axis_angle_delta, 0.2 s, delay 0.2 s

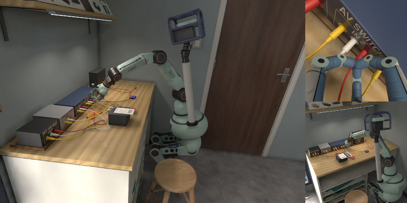R 631 269 43, 60 8 -80, 27 -96 11, 0, tips 0 -9 133, 4 3 130, -7 6 134. Base. Camera 156 1435 569, 4 -92 -39, -99 -7 7

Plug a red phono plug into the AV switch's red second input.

position: -0.2 0.0 0.0; rotation: 0.19 -0.97 -0.13 0.3; gripper: 0.1; thumb: 0.0 1.2 -1.0; index: -1.1 -0.6 -1.0; middle: 1.6 -1.1 -1.6
base: 0.0 0.0 0.0
